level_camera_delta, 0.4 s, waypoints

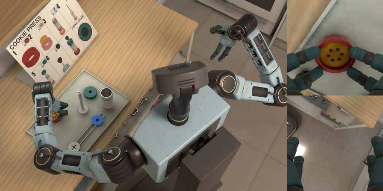R 332 1326 999, -28 91 30, 10 -29 95, 112, tips 19 -66 131, 19 66 131, -19 66 131, -19 -66 131. L -376 1558 771, 0 100 0, 100 0 7, 37, tips 19 27 111, 19 -27 111, -19 -27 111, -19 27 111. Base. Camera 1584, 1 87 49, 100 -1 0

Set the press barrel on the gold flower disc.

R500500500500500500500 L500471500500500500499t500500500i500500500m500500500r500500500 B500500500
